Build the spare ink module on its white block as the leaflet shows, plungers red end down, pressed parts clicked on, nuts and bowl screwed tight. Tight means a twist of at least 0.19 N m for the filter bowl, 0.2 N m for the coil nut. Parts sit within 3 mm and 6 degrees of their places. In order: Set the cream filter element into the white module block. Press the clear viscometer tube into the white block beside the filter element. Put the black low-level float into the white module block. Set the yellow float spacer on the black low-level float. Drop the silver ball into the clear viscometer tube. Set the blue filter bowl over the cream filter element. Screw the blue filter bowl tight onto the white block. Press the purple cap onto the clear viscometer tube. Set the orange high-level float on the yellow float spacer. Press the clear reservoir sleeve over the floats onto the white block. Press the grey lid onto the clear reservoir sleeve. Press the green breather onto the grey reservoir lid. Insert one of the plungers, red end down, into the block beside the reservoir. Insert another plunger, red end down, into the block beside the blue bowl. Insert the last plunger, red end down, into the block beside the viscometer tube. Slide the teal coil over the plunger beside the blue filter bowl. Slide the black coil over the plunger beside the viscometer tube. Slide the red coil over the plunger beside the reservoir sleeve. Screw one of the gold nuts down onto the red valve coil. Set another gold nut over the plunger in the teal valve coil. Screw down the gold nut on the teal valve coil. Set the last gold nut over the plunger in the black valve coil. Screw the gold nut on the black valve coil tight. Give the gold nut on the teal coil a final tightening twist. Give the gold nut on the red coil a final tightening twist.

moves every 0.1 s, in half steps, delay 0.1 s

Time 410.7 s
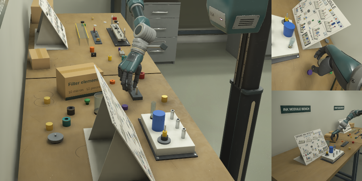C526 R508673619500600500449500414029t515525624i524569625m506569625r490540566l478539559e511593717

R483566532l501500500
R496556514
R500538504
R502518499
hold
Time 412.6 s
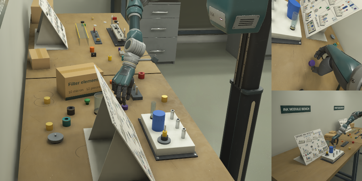C526 R504692627500600500457500410032t515523625i524571625m506571625r490540566l479539560e514600720

R502532499t500506500i500492500m500495500
R504522498t500506500i500493500m500495500
R504512498t500505500m500495500
Rt500500499i500501500m500495500
Rt501508498i499497499m500497499r500500499l500500499
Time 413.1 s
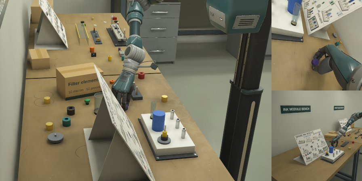C526 R504698626500600500457500410022t515528625i524565625m506565625r490540566l479539560e515604718

Rt501516495i499492498m499495497r500500497l500500497
hold
Rm500494498r500500497l501500497
R502498499r500500497l501501497
R504488495
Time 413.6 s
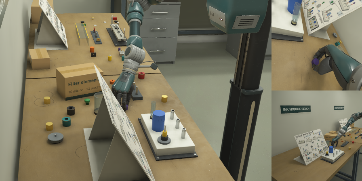C526 R504698626500600500457500410020t515530624i524564625m506565625r490540562l479540556e515605718

R510476490500504500500t502514496r500500497l500500498
R523460474500516500500r500501497l500500498
R533448460502530499500
R545438444502546499500t502515496i499492498m499493497r500501498l500501498e496526463
R552432436501558502500t502517495i498491497m499492497r500501498l500501498
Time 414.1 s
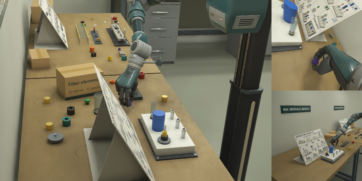C526 R510687619501600500440501420020t515530624i524564625m506565625r490541558l479540553e515607715

R555432432501564502500t502519494i498490497m499491496
R554434435500564500500t502520493i498489496m500491496r500501499l500501499
R554438435500562500500r499501499
R554442435500558500500e491508367
R551454439502548499500e488480366
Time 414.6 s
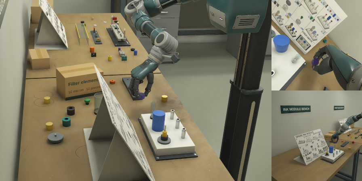C526 R522672604501600499409500458019t515530624i524564625m506564624r490542556l478542551e514616696

R545464444503536501500e491464380
R537484455503522501500e497466409
R530500466502512499500e499472435
R519512481e500480462
R509514491500500500500t501513496i499493498m500494498r500501499e498486483
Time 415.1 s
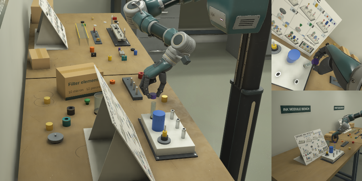C526 R531667593501600501402501481019t515530624i524564625m506564624r490542556l478542551e512609669

R504510498
Rt501514496r500501500
hold
hold
R502500499
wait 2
R504502498501500502500
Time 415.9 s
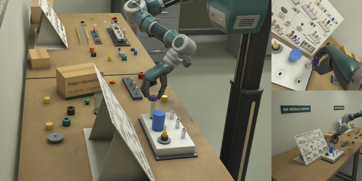C526 R531669592501600501402501481019t515530624i524564625m506564625r490543556l478542551e512608667

R506506499503500505500e501492486
R506510499506500508500e501488477
R504510498e500486479
R504510498e498486488
R503508501
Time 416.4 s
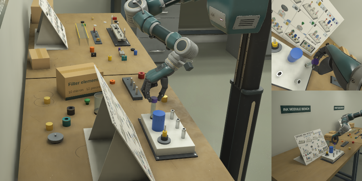C526 R532671592497600503402498481019t515530624i524564625m506564625r490543556l478542551e513606663

R503508501
R503510501
R502510499
R502508499
R502508499
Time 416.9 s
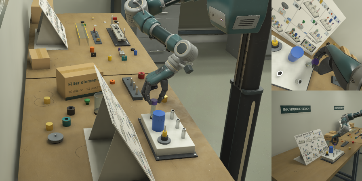C526 R532673592497600503402498481019t515530624i524564625m506564625r490543556l478542551e513606662

R504508498
R504510498t502515496i498492498
R502500499t503518495i498490497m500492497
hold
R502500499
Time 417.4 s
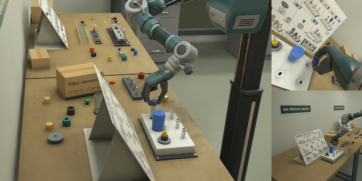C526 R532674592497600503402498481019t514530624i523564625m506564625r490543556l478542551e513606662

hold
hold
hold
R504504500t503522492i499488496m500491496
R504508500t504531487i498484494m499486494
R504510498t505533485i497482493m499485493
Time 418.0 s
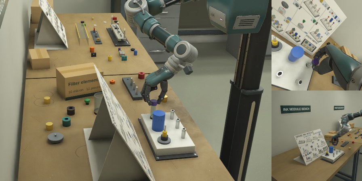C526 R532674592497600503402498481019t515530624i524564625m506564625r490543556l478542551e513606662

R504512498t505534485i497481493m499484493
R502514499
R502516499
R502520499
R502522499
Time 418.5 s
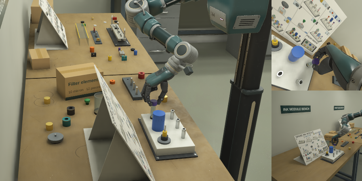C526 R532674592497600503402497481017t514531624i525563625m505563624r490543556l478542551e513606662

Rt505535484i496483494
hold
hold
R503512501t503519494i499491497m501492497
R503506501t501500500i501500500m500499500
R503504501t501499500i501501500m500501500
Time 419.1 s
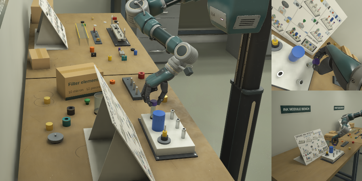C526 R532675592497600503402497481018t513531624i524563625m505564624r490543556l478542551e513606662

R503502501t500499500i500501500
R504500500t500499500i500502500m500502500
R504496500t500498500i500503500m500503500
R504486503t501495500i500505500m500506500r500498503l501498502
R498474508m501506501r500497504l501498503
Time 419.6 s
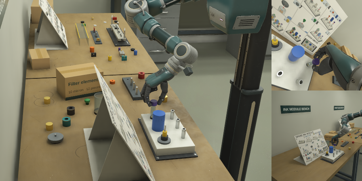C526 R532675592497600504402498481024t514528624i524566625m505567624r490543556l478542551e513606662

R486468530500504500500t501497500m501503501r500498506l501498506
R475472556500510500500m501499501
R465484580500520500500l500499503
R459498594500528500500r500500502l500500502e482484577
R458510599500534500500r500500502e479464572
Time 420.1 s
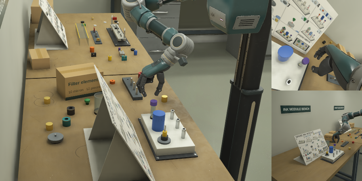C526 R527669603497600503401498488032t515523624i524570625m506570625r490540563l479539557e509602672

R458516597497536499500r500500502l501500502e483456566
R458518595500538500500r500500502e493480572
R458520597500542500500e500498581
R459520598500544500500e506506585
R458520599500544500500
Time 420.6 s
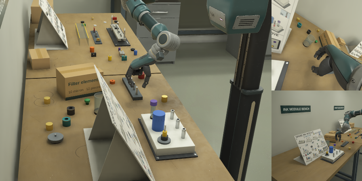C526 R515672628499600503402498521031t515523624i524570625m506570625r490540565l479539559e506596691

R457522598500544500500
R456522596498544501500
R458520597498544501500
R458520597498544501500
R458520597500542500500
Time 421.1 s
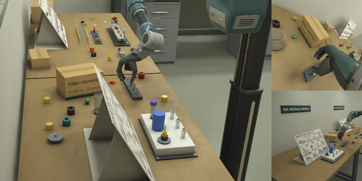C526 R504678654500600501418499557031t515523624i524570625m506570625r490540566l479539560e510597712

R458520597500540500500
R458520597498536501500
R459522594498534501500
R464522585501528502500
R469522571501522502500
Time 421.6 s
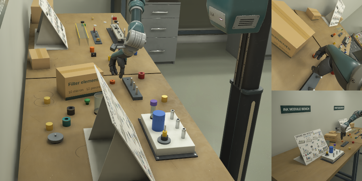C526 R492684679500600500442500582031t515523624i524570625m506570625r490540566l479539560e518596729

R480518547500512500500
R490514528500506500500
R497508511
hold
hold
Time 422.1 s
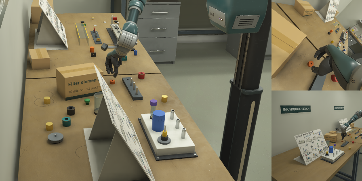C526 R487688691500600500452500588031t515523624i524570625m506570625r490540566l479539560e521596734

hold
hold
R504510498
R505524497
R505536497
R503538496t500502500i500499500m500497500
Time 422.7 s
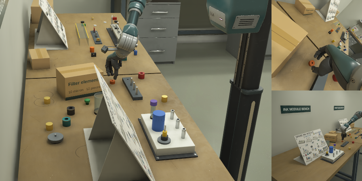C526 R487692691500600500452500588031t515523624i524570625m506570625r490540566l479539560e521597734

R503530496t500508500i500493500m500495500
R502520499t500509500i500491500m500495500
R503510501t500504500i500496500m500495500
Rt500499500i499501500m500499500
Rt501505499i499499500m500498499l500500499
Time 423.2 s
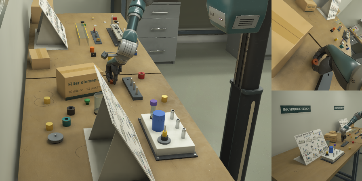C526 R487698691500600500452500588021t514529624i524564625m506565626r490540566l479539560e521601731

Rt502511497i499496499m500496498r500500497l500500498
Rt501508498i500497499m500498499l501500497
Rt501507498i499497499m500497499r500500497
R503496496t500507498i499496499m500496499r500500497l501501497
R504490491t500508498i499495499m500495498
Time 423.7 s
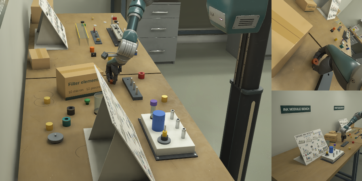C526 R488698691500600500452500587019t515530624i524565625m506565625r490540562l479539557e521601731

R509480482500498500500r500500497l500500498
R517470459500490500500r500501497l500500498
R525466437500482500500
R536462411501472502500m500496499r500501497l500501498e475494461
R543458393501464502500
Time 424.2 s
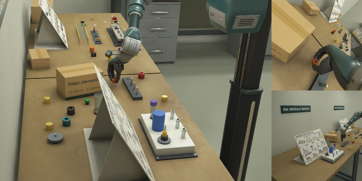C526 R491692681500600500444500583019t515530624i524564625m506564625r490541558l479540553e519600729

R547458380500458500500
R550460376500454500500r500501499l500501499
R552460375500448500500
R550460376500446500500
R550460376500444500500
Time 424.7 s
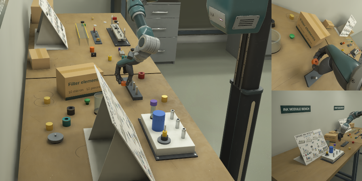C526 R504680647500600500413500549019t515530624i524564625m506564625r490542556l478541551e509599707

R549460374500442500500
R549460374500440500500
R550460376499440498500
R550460376499440498500t501509498r499501499l500501500
R550460376498440501500
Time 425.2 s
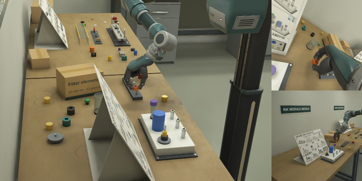C526 R516670615500600500400500499019t515530624i524564625m506564625r490542556l478541551e506594684

R550460376498442501500
R550460376500444500500t501510497i499495498m500495498
R550460376499446498500t501511497i499494498m500494498
R550462376499448498500t502513496i499493498
R548464377497452499500
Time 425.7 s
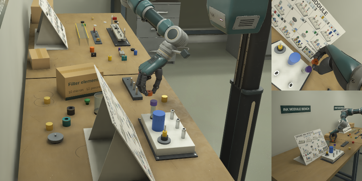C526 R528661586500600500411500455018t515531624i523564625m506564625r489543556l478542551e507587667

R549472379498458501500e527520431
R544488391500466500500e532564445
R538508405499472498500e537590455
R529530426497482499500e539594468
R520548449498492501500e542592478
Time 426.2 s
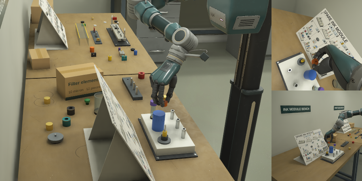C526 R539659556501600500431501427018t515531624i524564625m506564625r489543556l478542551e516599648

R513554473e536582492
R505550488e529568503
R503538496t500510498i499494499e520550508
R501526502t500507498i499495499m500495498e514534509
R501514502e506518508
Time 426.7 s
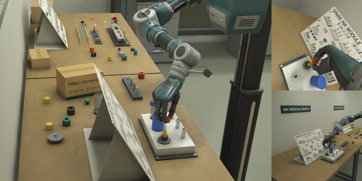C526 R541669552501600500432500427019t515530624i524564625m506564625r489543556l478542551e523614647

Rt501509498
Ri500496499m500496499
hold
hold
hold
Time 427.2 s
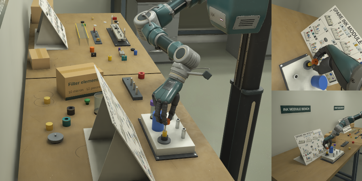C526 R541670552500600500432500427019t515530624i524564625m506564625r489543556l478542551e524615647

hold
hold
hold
R502500504
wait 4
R500502500501500502500
R500506500502500504500
R501510502e505510502
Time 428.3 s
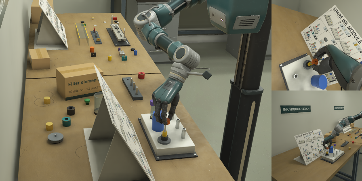C526 R540670552500600500431500427019t515530624i524564625m506564625r489543556l478542551e524615648

R503510501e508520507
R501510502e511524508
R501510502498500501500e510520506
R501512502e507514505
R503512501
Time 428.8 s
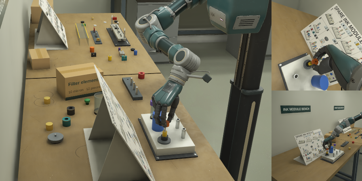C526 R540673553499600500432499427019t515530624i524564625m506564626r489543556l478542551e526619648

R503510501
R503510501
R501510502
R501510502
R503510501
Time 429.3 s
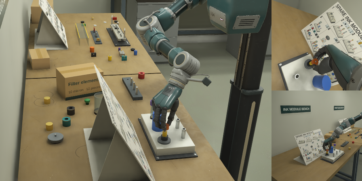C526 R540676552499600500432499427019t515530624i524564625m506564626r489543556l478542551e527621649

R503510501
R503510501
R501510502
R501510502
R503510501t502508498
